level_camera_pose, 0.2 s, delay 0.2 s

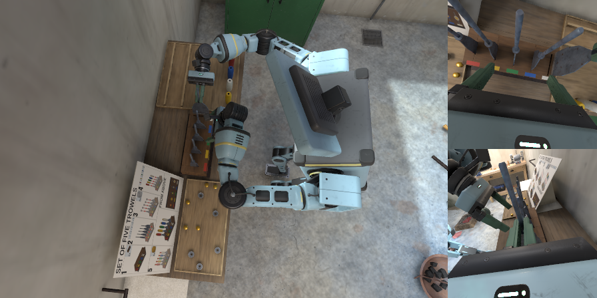R -86 1048 565, -10 26 -96, -99 0 10, 7. L -37 1095 452, -49 87 6, 10 -1 99, 110. Base. Camera 1282, 2 95 31, 100 -2 0
R478762391490526404401500510007 L491774363451587506510499599110 B500500500

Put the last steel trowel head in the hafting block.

R479763390490526404401500510000
